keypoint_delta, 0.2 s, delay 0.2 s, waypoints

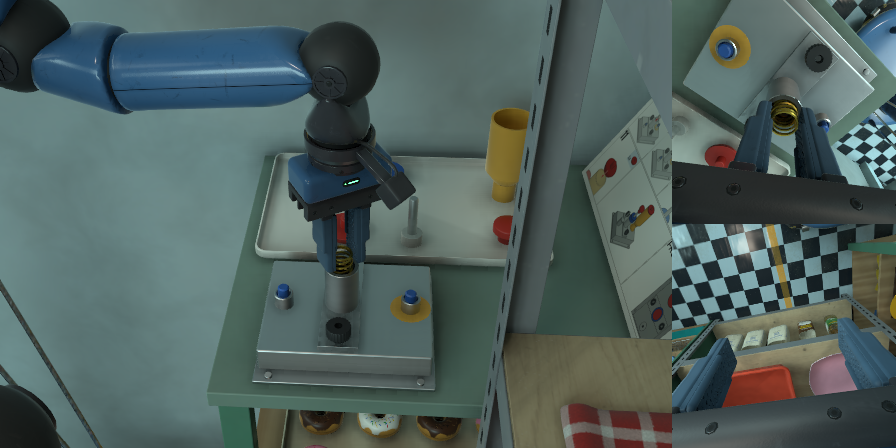R -160 520 208, 0 100 0, 9 0 100, 94. L 0 566 670, 0 100 0, -90 0 -43, 24. Base. Camera 682, -1 62 79, 100 1 0

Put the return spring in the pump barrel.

R500500500 L501507500503499503493500497 B500500500
